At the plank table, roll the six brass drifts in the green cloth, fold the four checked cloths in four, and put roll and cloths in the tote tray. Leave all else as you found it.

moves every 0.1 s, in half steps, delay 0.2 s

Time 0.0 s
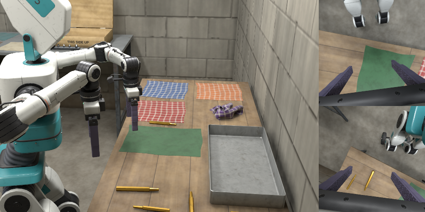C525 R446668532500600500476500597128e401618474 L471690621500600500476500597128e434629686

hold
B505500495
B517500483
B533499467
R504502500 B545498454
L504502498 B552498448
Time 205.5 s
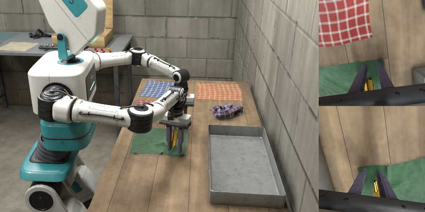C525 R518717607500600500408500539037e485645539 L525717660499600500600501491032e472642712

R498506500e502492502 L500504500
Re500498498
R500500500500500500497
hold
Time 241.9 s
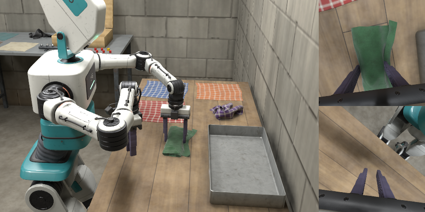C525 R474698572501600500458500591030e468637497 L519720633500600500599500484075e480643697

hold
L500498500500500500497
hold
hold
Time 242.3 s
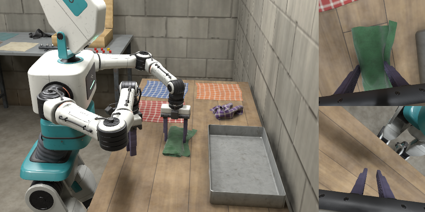C525 R474698572500600500458500591030e468637497 L519720633500600500599500484075e480643697

hold
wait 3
L498498500
L498496500
L500494500
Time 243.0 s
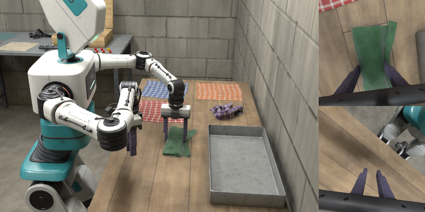C525 R474698572501600500458500591030e468637497 L519720633500600500599500484074e480643697

L500494500500500500497
hold
L500500500500500500497
hold
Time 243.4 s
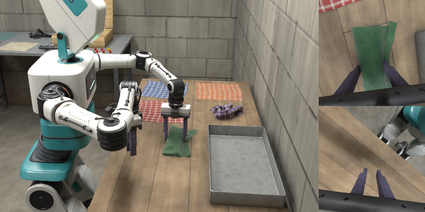C525 R474698572501600500458500591030e468637497 L519719633500600500599500484073e480642697

hold
L498502500500500500497
hold
L498502502500500502497
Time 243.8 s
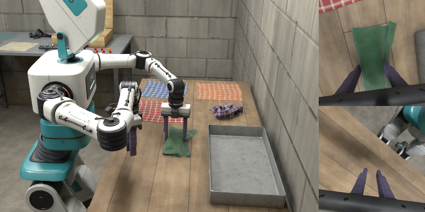C525 R474698572501600500458500591030e468637497 L519718633500600500599500484071e480642697

hold
L498502500500500500497
hold
L498502502500500502497
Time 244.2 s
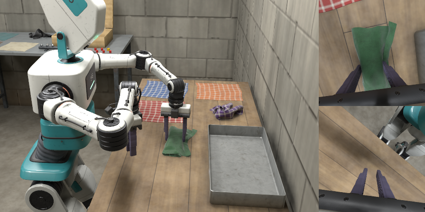C525 R474698572501600500458500591030e468637497 L519718633500600500599500484068e480642697

hold
L498502500502500502497
hold
L498502500500500500497
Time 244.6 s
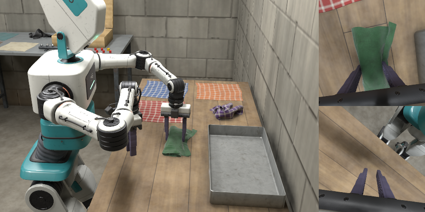C525 R474698572500600500458500591030e468637497 L519718633500600499599500484065e480642697

hold
L498502500500500502497
hold
L500500500500500500497
